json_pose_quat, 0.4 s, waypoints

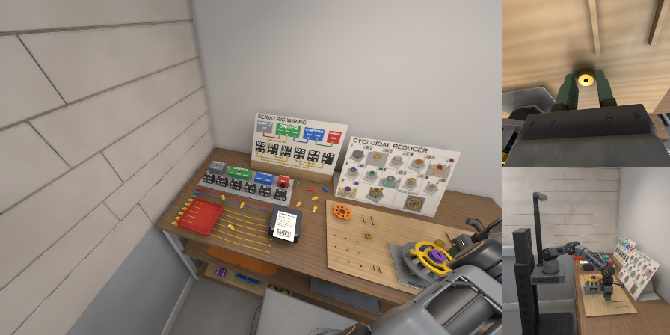R 486 -447 37, 0 0 -100, -1 -100 0, 31. Base. Head 18 42. Camera 20 192 697, 71 23 -67, 31 -95 0
{"arm": {"position": [0.486, -0.447, 0.037], "rotation": [0.001, -1.000, 0.004, 0.001], "gripper": 0.031}, "base": [0.000, 0.000, 0.000], "head": [0.313, 0.733]}

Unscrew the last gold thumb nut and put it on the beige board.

{"arm": {"position": [0.483, -0.428, 0.123], "rotation": [0.004, -1.000, -0.010, 0.001]}, "base": [0.000, 0.000, -0.001]}
